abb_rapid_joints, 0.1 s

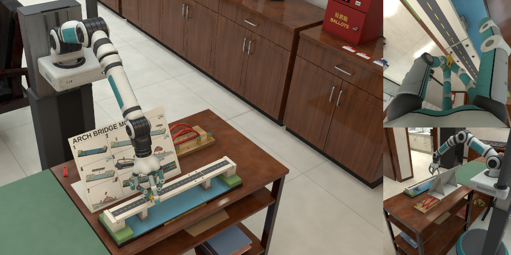R joints 3 57 71 2 33 -95, 805 -37 140, 33 0 -94, 0 100 0, 13, tips 0 -15 146, 89 -29 145, 8 11 146, -8 11 146, -89 -29 145. Torso joints 767. Base. Camera 1838 -692 1310, -64 51 -58, 59 80 5
MoveAbsJ [3.2,56.9,70.8,1.8,32.9,-94.6], vmax, fine, tool0;
g_MoveTo 12.5;
Set_thumb [0.0,-14.9,146.2];
Set_index [88.6,-28.7,145.0];
Set_middle [8.0,11.2,146.3];
Set_ring [-8.4,11.4,145.7];
Set_little [-89.0,-28.9,144.9];
Set_torso [767.3];
Set_base [0.0,0.0,0.0];

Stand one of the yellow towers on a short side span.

MoveAbsJ [3.1,57.8,69.8,1.0,33.8,-93.4], vmax, fine, tool0;
g_MoveTo 0.0;
Set_thumb [0.0,-4.8,140.8];
Set_index [88.6,-28.8,144.9];
Set_middle [4.8,2.4,141.8];
Set_ring [-6.1,4.6,142.4];
Set_little [-89.1,-28.8,144.8];
